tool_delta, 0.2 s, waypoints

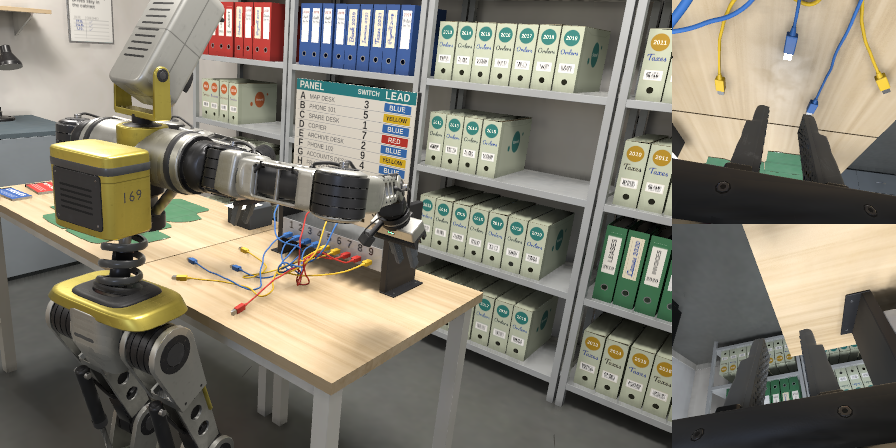R 192 461 1238, 33 86 38, -76 0 65, 29. L -237 489 1549, -29 91 29, -72 -1 -69, 28. Base. Camera 647, 2 30 95, 100 -7 0

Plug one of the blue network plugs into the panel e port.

R500500501500500500500 L530497511499483496500 B500500500
